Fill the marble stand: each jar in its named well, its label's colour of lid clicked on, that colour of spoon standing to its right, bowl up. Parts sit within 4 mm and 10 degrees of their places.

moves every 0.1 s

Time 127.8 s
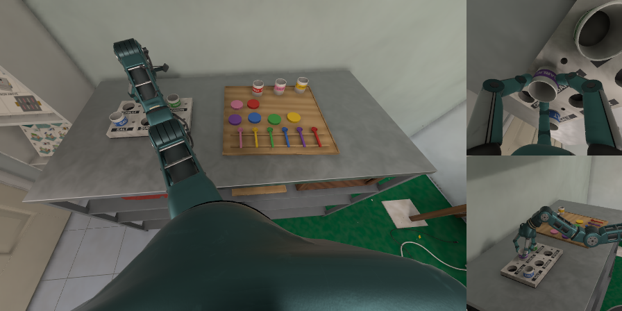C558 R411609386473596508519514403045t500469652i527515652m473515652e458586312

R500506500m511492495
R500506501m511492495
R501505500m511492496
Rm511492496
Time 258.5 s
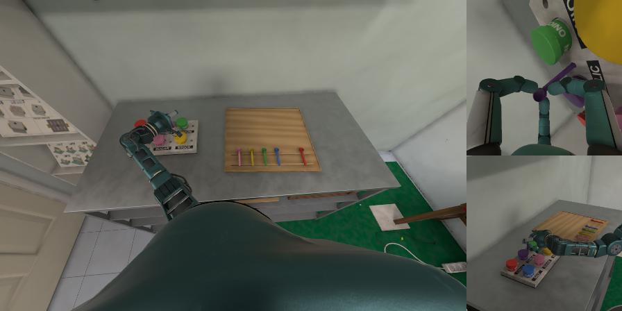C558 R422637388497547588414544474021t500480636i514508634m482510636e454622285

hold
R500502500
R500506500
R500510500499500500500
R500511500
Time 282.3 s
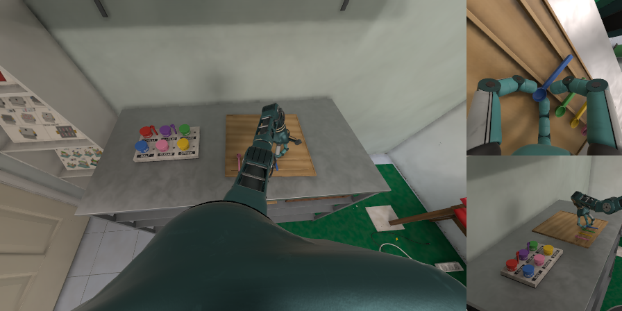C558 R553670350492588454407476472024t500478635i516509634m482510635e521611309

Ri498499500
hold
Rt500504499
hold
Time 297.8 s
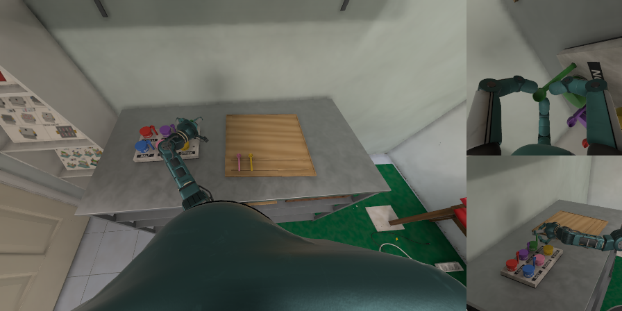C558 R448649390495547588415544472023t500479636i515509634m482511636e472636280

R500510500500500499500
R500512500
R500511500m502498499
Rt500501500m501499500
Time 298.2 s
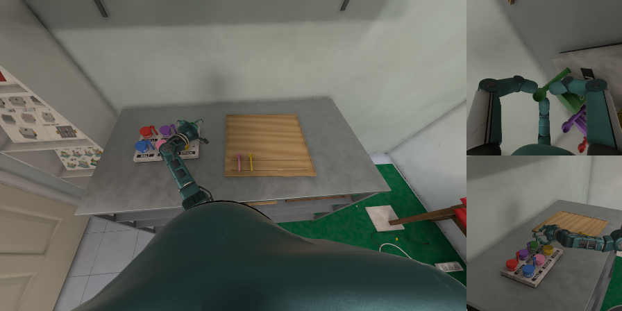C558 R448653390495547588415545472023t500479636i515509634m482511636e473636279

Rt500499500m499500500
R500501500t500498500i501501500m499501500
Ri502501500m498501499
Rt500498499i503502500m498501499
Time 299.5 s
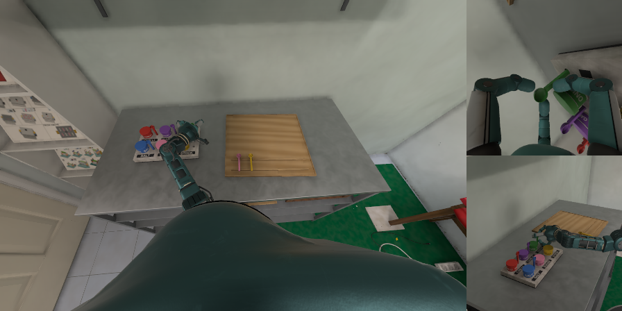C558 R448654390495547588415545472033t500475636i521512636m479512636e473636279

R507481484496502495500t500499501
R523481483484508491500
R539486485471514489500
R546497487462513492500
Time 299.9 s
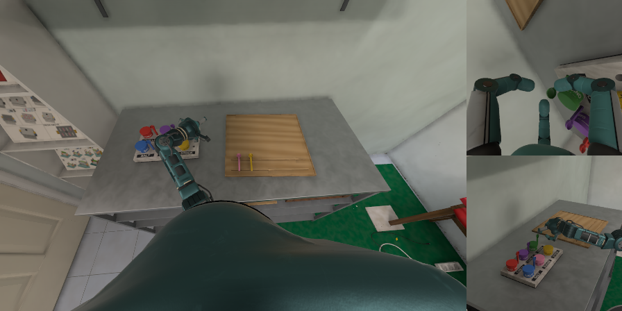C558 R458646383511565575418548470036t500474637i523513636m477513636e472635282

R548507486458509496500
R550511482457504499500
R552511477458501501500
R552510473462499502500
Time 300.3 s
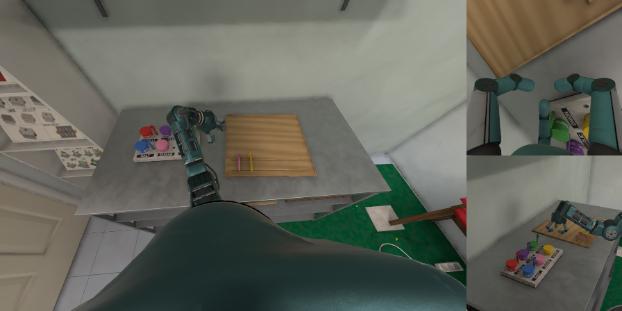C558 R480651373518596521416526452036t500474637i523513636m477513636e477626296

R550510470466496503500
R547510468469495504500
R544509468471494504500
R537507472474493505500
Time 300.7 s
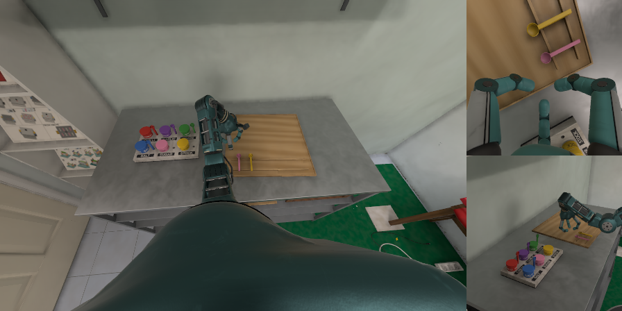C558 R501655358513596474420495440036t500474637i523513636m477513636e489623302

R529508477478493505500
R516512487487495503500
R505515495494498501500
R500511499
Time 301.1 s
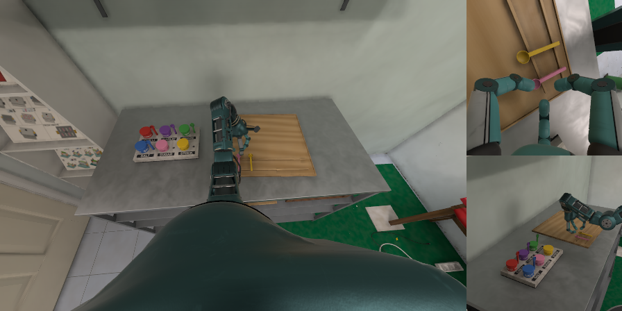C558 R508659351510588454425477438036t500474637i523513636m477513636e494623303

hold
hold
hold
R501508497
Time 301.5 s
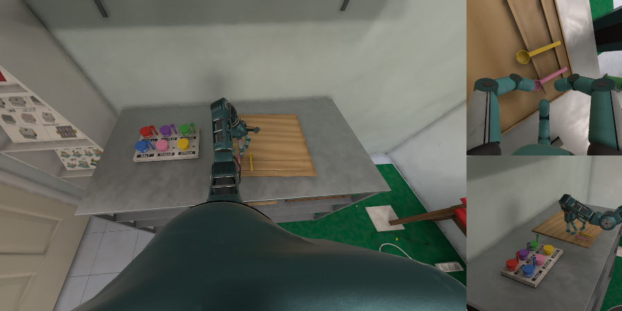C558 R509660351511588454425477438036t500474637i523513636m477513636e494623303

R502514494500501501500
R502516495
R501516498
R500514500
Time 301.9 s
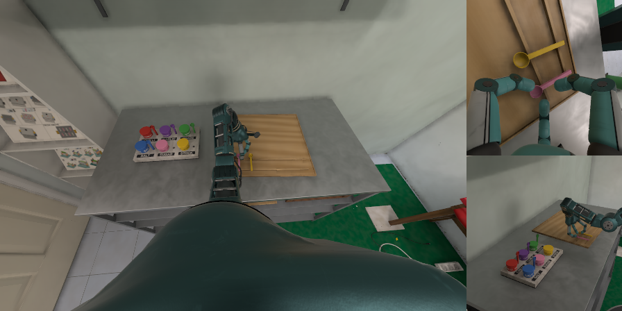C558 R509666349509588454425476439036t500474637i523513636m477513636e495625300

R500511501t500504500i498499500m502499501
R500507500t500509500i493496500m507496501
R500504500t500511500i490494500m510494500
Rt500501498i497498498m503499498
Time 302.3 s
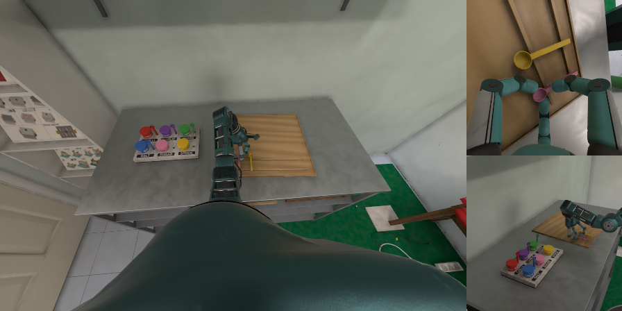C558 R509669349509588454425476439024t500481638i518510637m481511638e495626300

Rt500500497i499499497m503498496
hold
Rt500505498i498499499m505497497
Rt500505499m504498499
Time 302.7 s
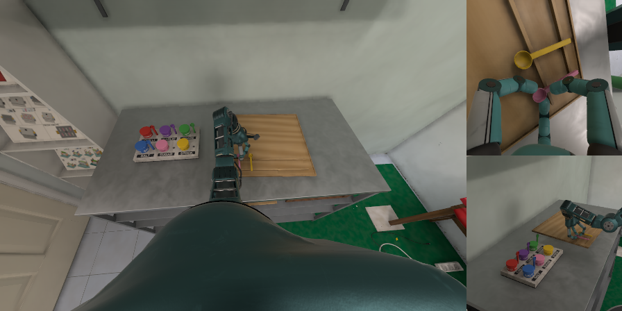C558 R509669349509588454425476439023t500479636i516509634m482510635e495626300

hold
Rt500503499m505497498
hold
hold
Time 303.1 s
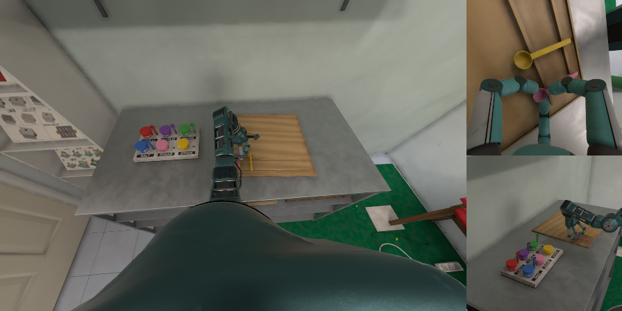C558 R509669349509588454425476439022t500481636i514508634m481511637e495626300

R497488503503501499500
R492474507506502498500
R478471518510503497500
R463473528515504495500
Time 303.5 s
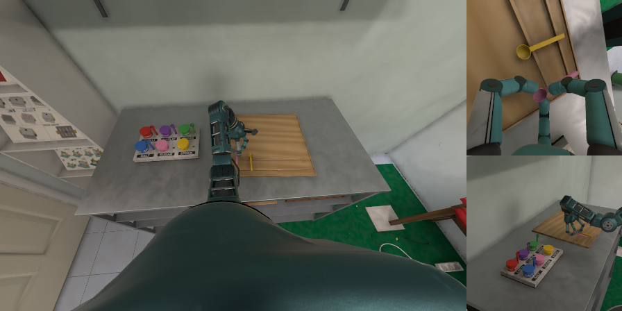C558 R504661354510592462422484439022t500481636i514508634m481511637e492624302

R455475531519504494500
R451477530522504494500
R450478527525504494500
R449479524526503495500
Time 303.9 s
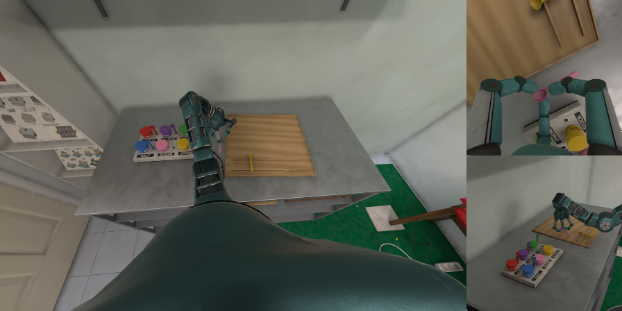C558 R484650367518598493418511444022t500481636i514508634m482511637e478619303

R447478520529502495500
R446477516531502495500
R445478510533501497500
R444479504534499498500
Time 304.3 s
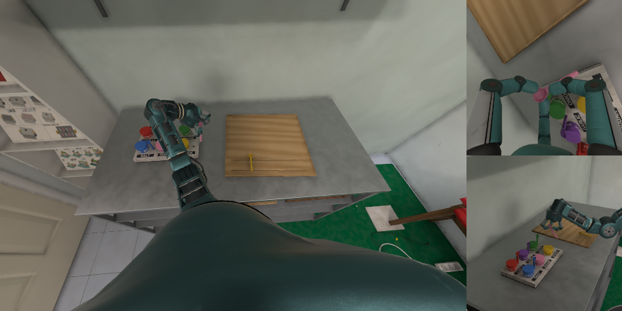C558 R460639376524590537418540458022t500481636i514508634m482511637e464620295

R444482494534496499500
R444487486532493501500
R447496477529490501500
R453507470525488501500
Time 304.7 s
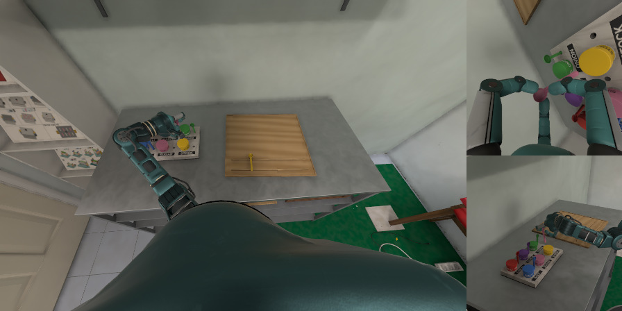C558 R435632371518561577421556474022t500481636i514508634m482511637e457628279

R468521473517489500500
R484531480510490499500
R494531490505493499500
R499525497
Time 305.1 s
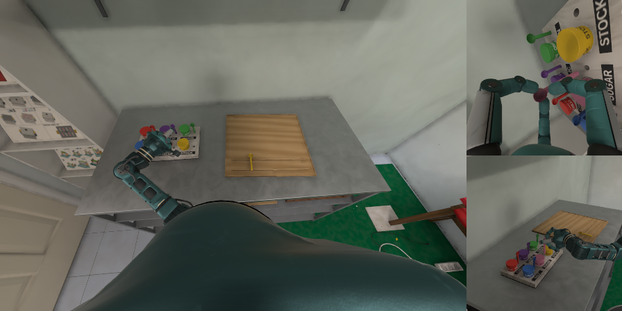C558 R426642363506545589425561474022t500481636i514508634m482511636e461636268

R500515500
hold
hold
hold
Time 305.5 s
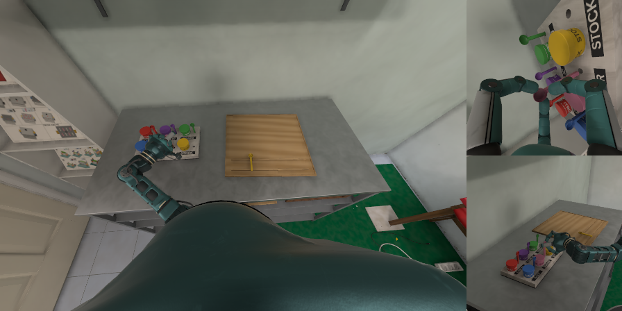C558 R426645362506546589425561474022t500481636i514508634m482511636e462637268

R499504502
R498508504
R499508503
R499506502
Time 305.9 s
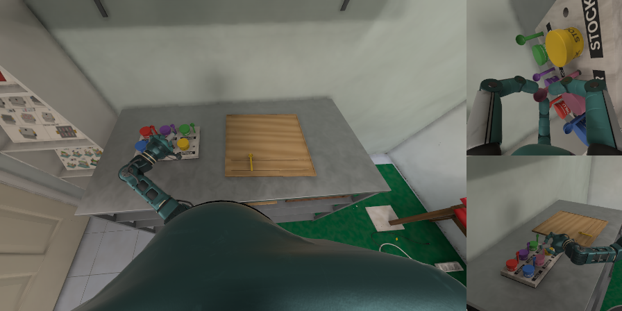C558 R425648363506546589425561474022t500481636i514508634m482511636e461636268

R499505501
R499504501
R500503501
hold
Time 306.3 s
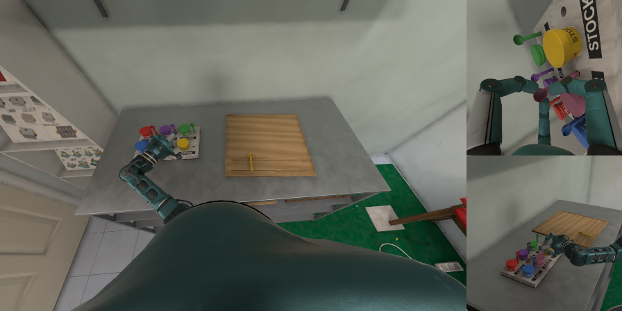C558 R425649364506546589425561474022t500481636i514508634m482511636e461636269

hold
hold
R500506499
R500510499500500499500
R499511499501500499500
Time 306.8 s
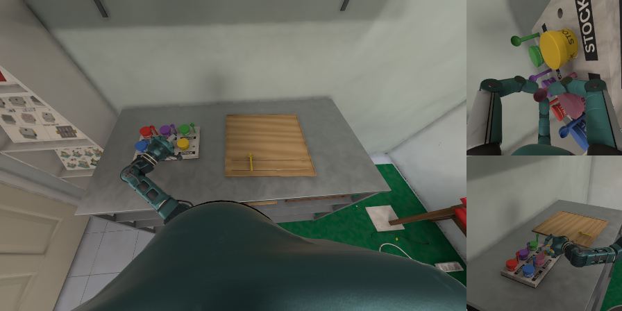C558 R425651364506546589426562474022t500481636i514508634m482511636e461636268

R499511499t500502499m504498498
Rt500501499m501499499
Rt500499500m499500500
R500501500t500499500i501501500m499501500
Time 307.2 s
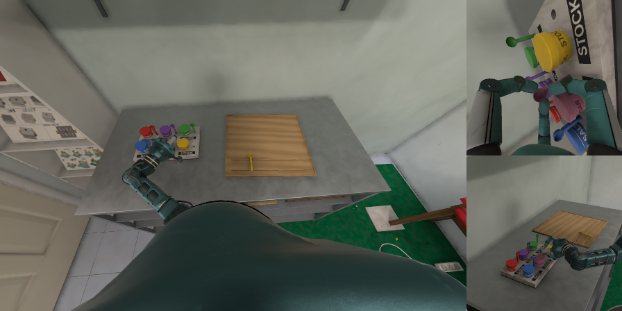C558 R425653363507545589426562474023t500480636i514508634m481511637e461636268

Rt500498500i502501500m499501500
Rt500497500i503502500m498501500
Rt500496500i504502500m497502500
Ri503502501m498501500
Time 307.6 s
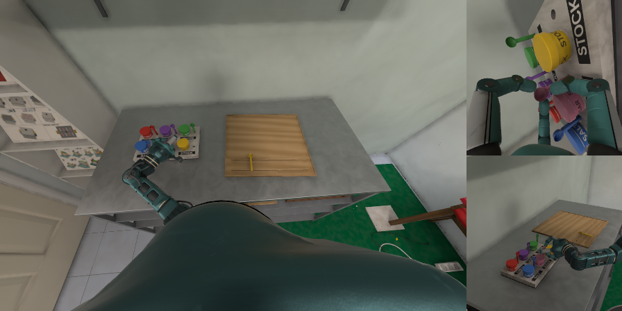C558 R425654363507545589426562474029t500476637i517510634m479512637e461636268

Ri503502502
Ri503502502
hold
Ri502501501
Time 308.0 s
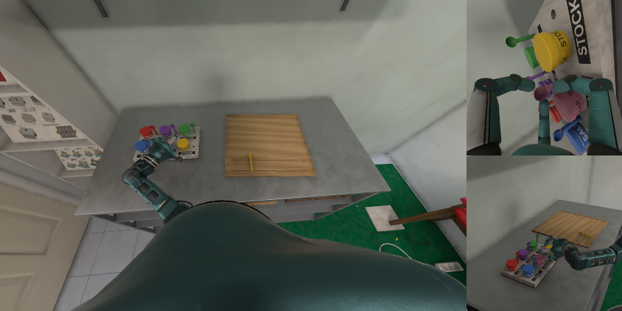C558 R425653363507545589426562474033t500475637i521512636m478513637e461636268

hold
hold
R501491491497500500500t500499500i501501501
R505482483493501500500
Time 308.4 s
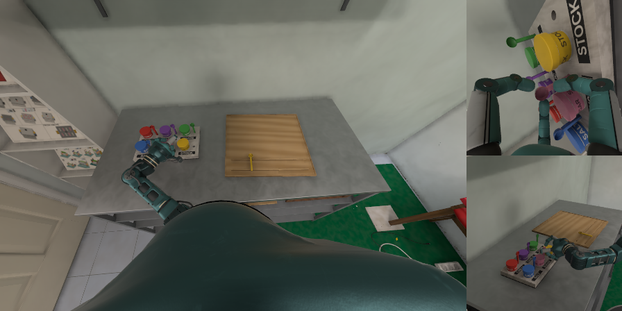C558 R425652362507546588426562473034t500474637i522513636m478513637e462636267

R523482483482503500500i501501500
R543486487472504500500
R555494492470504500500
R559502498472503499500
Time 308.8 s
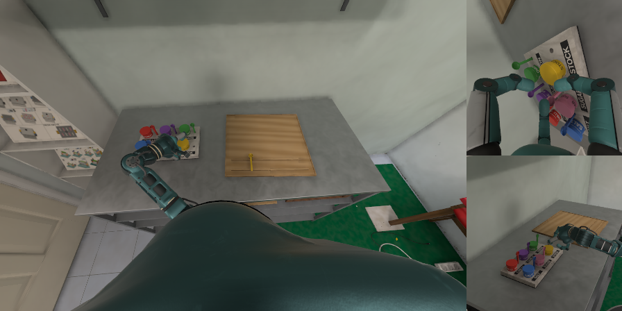C558 R441646355510574566424549457036t500474637i523513636m478513637e467639269

R559506501475502498500
R559507501476502498500
R560507500476502499500
R560507500477502499500
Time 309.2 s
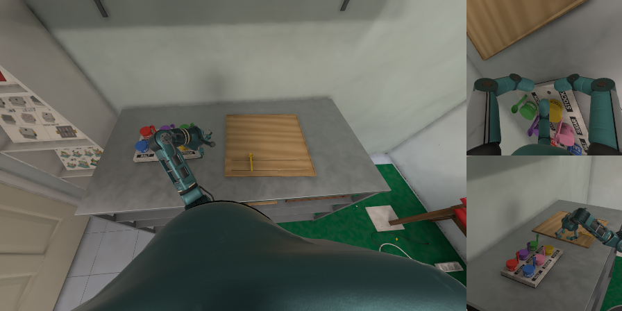C558 R467649355513593534424531443036t500474637i523513636m478513637e476638278

R560507500478501499500
R560507500478501500500
R559508499478500500500
R559508499478500500500
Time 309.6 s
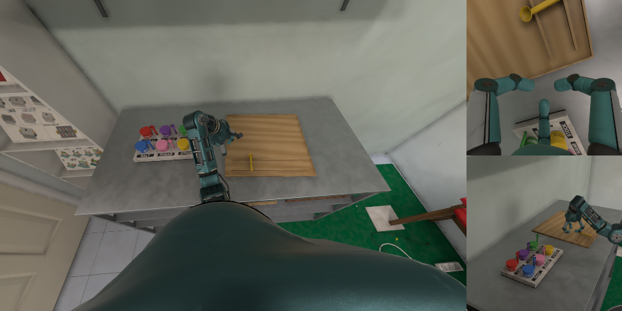C558 R494653354513599501423510437036t500474637i523513636m478513637e487634289

R559508499477500501500
R557508498477499501500
R548507499478499502500
R537508499480499502500
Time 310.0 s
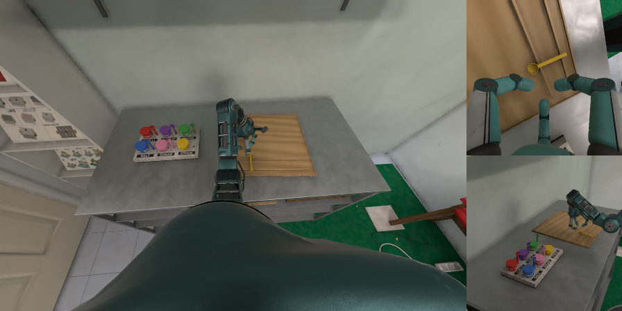C558 R518656352511593466424486437036t500474637i523513636m478513637e499626300

R521512499487499501500
R507515499494499500500
R500511500
hold
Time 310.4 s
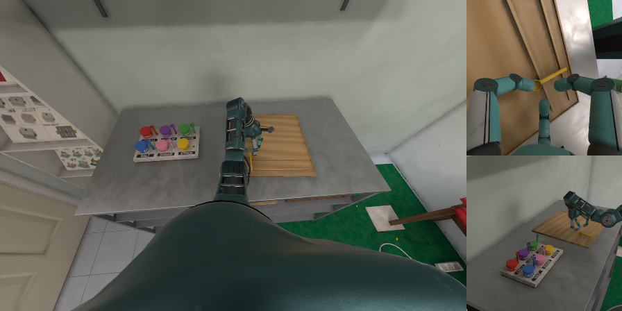C558 R524660351510588454425476438036t500474637i523513636m478513637e502622303

hold
hold
R501507496500501501500
R502514493
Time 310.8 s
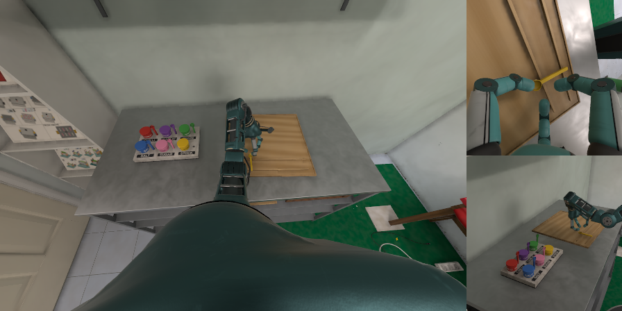C558 R524661351509588454425476439036t500474637i523513636m478513637e502623303

R501517495
R500516498
R500514499
R500510500t500503500i498499500m503498500
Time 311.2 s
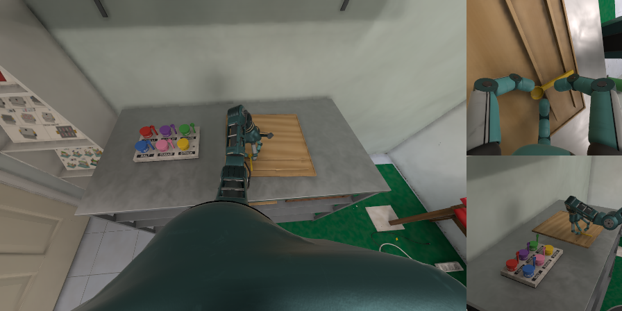C558 R524668349509588454425476439036t500474637i523513636m478513637e502625300

R500507500t500509500i493496500m508495500
R500504500t500506500i494497500m505497499
R500502501t500501499i497498499m503498498
Rt500501497i498499497m503498496
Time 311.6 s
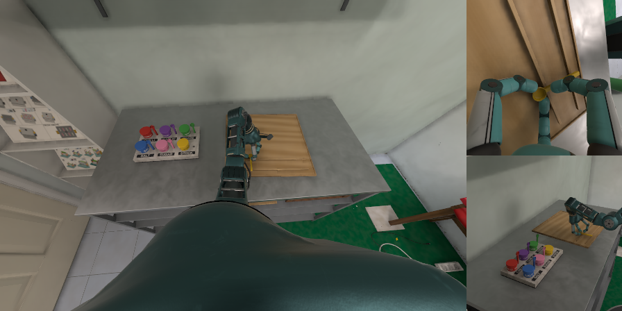C558 R524669350509588454425476439025t500479637i517510636m482511637e502626300

R500501500
Rt500504498i498499498m504498498
Rt500504499i498499500
hold
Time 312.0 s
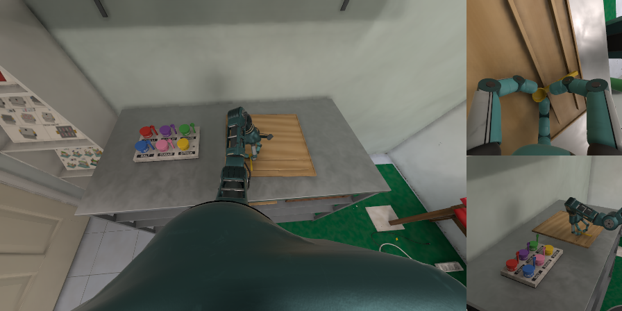C558 R524669349509588454425476439023t500479635i516509634m482510636e502626300

hold
hold
R498490502503501499500
R493479505506502497500
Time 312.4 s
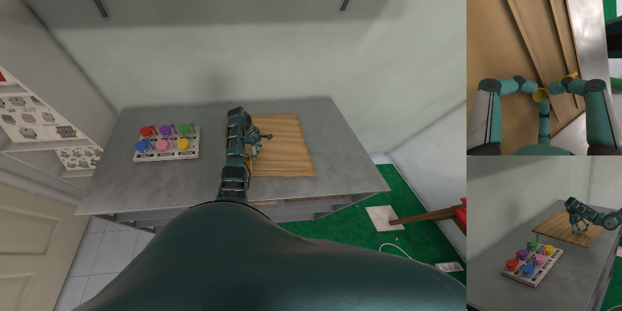C558 R524668350509589456424477439022t500479636i515508634m482510636e502626300

R479478515512504495500
R463482525517505493500
R455485528520504492500
R452486526523503492500
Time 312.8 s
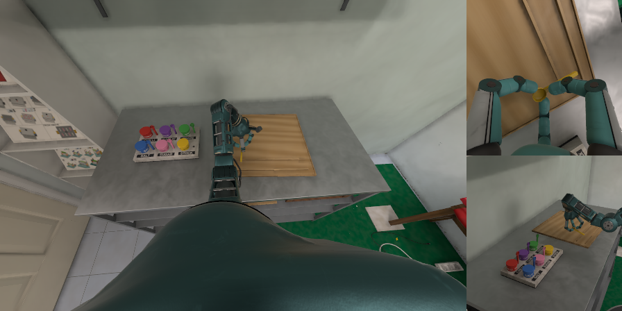C558 R510659360516596477419500441022t500479636i515508634m482510636e493625300

R450487522526502493500
R449488518529501494500
R448489512532500494500
R447489508535498495500
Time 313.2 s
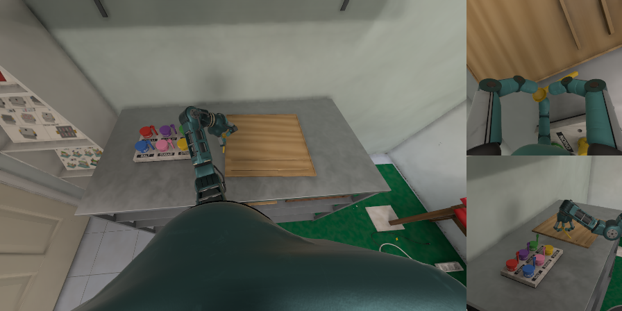C558 R488653369526595520420532450022t500479636i515508634m482510636e480630292

R446488502537495497500
R447486496537492498500
R450485490535490501500
R453486486532487503500
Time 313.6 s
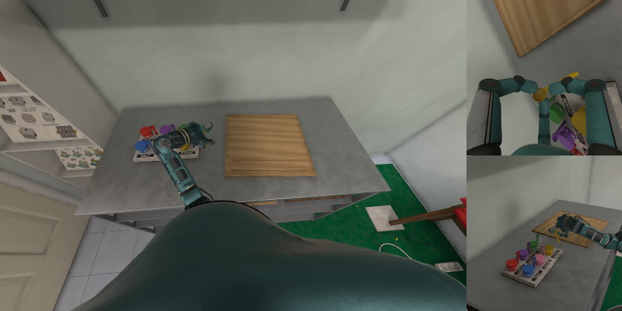C558 R464645369522569569425557467022t500479636i515508634m482510636e475640274

R462492487526486504500
R472500490520487505500
R485509494512491504500
R495514498505496502500
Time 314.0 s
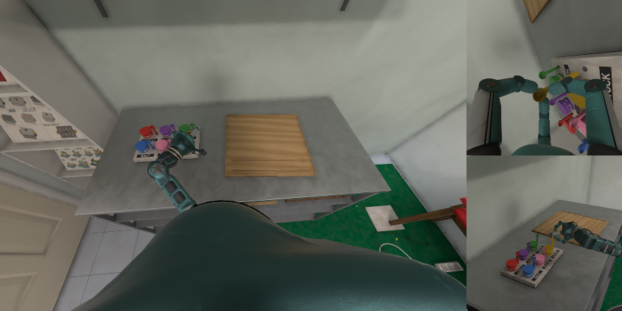C558 R451643365504545589426562473022t500479636i515508634m482510636e479645262

R500511500
hold
hold
hold
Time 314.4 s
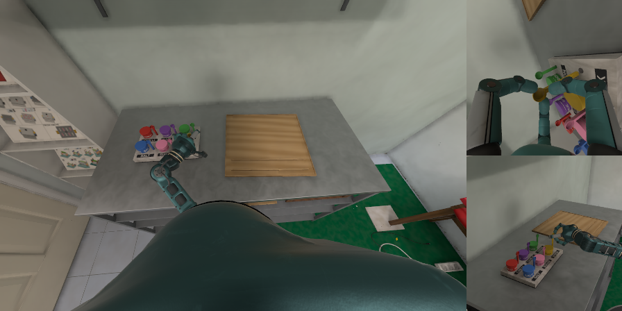C558 R451646365503544590426561473022t500479636i515508634m482510636e480645261

R500505501
R500508502
R500508502
R499506502
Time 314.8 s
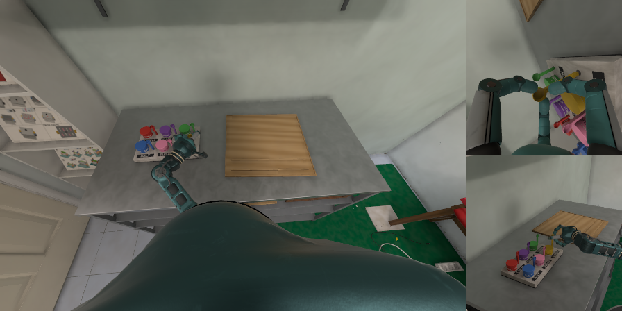C558 R451648365503544590426561473022t500479636i515508634m482510636e480645261

R499505501
R499505501
hold
hold
hold
